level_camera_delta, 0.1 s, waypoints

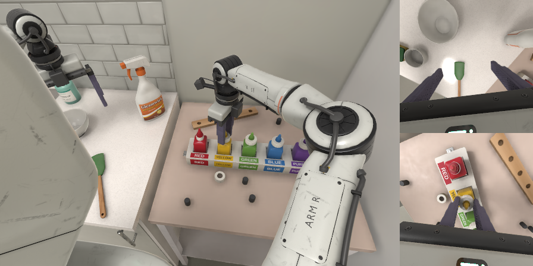R 54 561 465, 0 100 -1, 57 0 82, 36. L -397 440 491, 0 100 0, 84 0 55, 128. Base. Camera 1538, -4 76 65, 100 6 0

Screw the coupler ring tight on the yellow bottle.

R500499500500521500511 L500500499 B500500500
